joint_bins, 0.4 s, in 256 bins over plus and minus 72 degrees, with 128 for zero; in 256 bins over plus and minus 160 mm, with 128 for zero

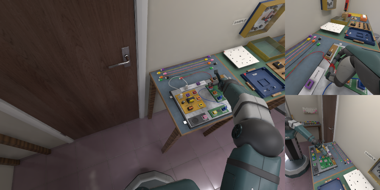R joints -53 66 59 13 56, 502 653 37, -23 53 -82, 97 19 -15, 3, tips 18 34 106, 19 59 107, 7 45 63. Torso joints 640. Base. Head 77 58. Camera -45 240 742, 11 51 -85, 98 -22 0

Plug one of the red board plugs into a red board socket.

128 128 129 127 128 0 128 128 128 128 129 129 128 127 129 128 128 128 128 128 128
